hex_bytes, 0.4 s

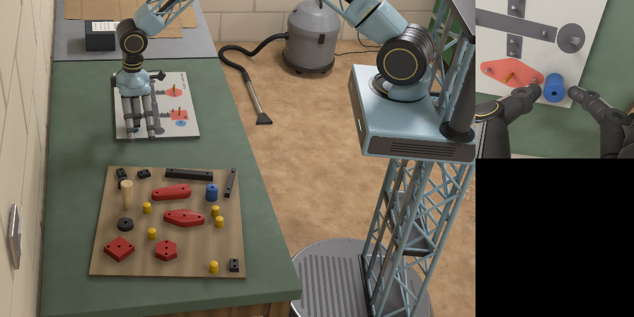R -232 1110 1617, 0 100 0, 34 0 -94, 39, tips 0 -32 176, 30 122 159, 0 30 178, -30 122 159. Base. Camera 2031, 5 61 79, 100 -9 0

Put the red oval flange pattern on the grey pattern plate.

84EB026087F5819800AC58007A480180080080080085480180080D7F9800800800
